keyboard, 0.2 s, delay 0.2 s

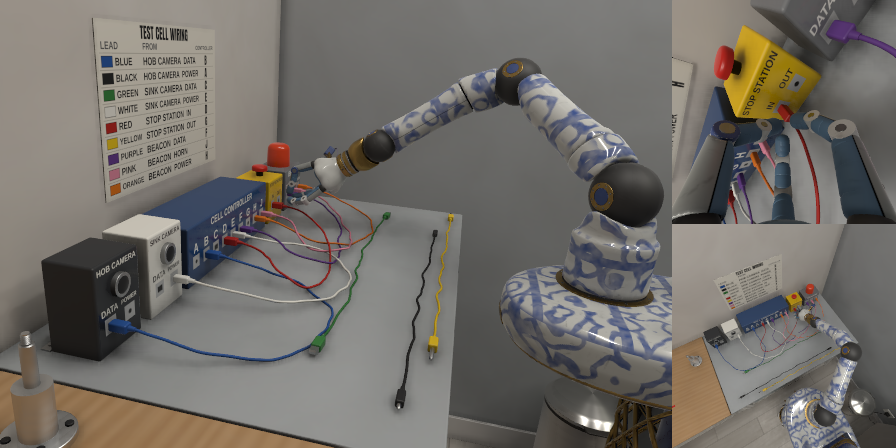R -84 356 1275, -79 58 19, 56 82 -14, 15, tips 0 -11 141, 16 7 144, -16 7 144. Base. Camera 433, 2 32 95, 100 -7 0

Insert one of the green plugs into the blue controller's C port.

> z15 thumb 0 -1 0 middle -1 1 0
